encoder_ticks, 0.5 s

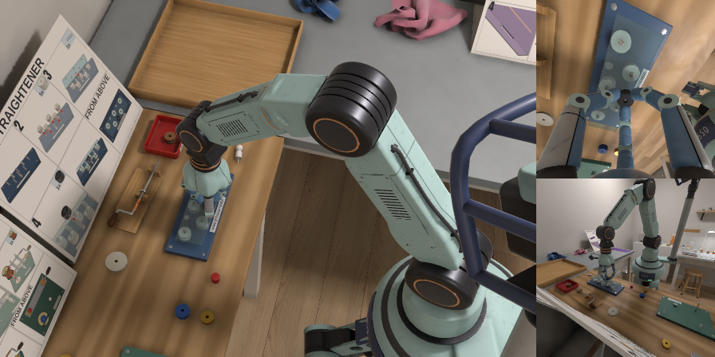R joints 30 21 108 7 42 169, 383 -233 55, 0 0 -100, -92 40 0, 19, tips 0 -18 146, 14 8 146, -16 8 146. Torso joints 209. Base. Camera 327 500 1242, -5 -55 -83, -100 2 4
2391,2289,3276,2132,2530,3966,19,0,-18,146,14,8,146,-16,8,146,209,0,0,2048

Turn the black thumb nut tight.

2391,2288,3276,2132,2529,3838,28,0,-24,147,19,11,147,-21,11,146,209,0,0,2048
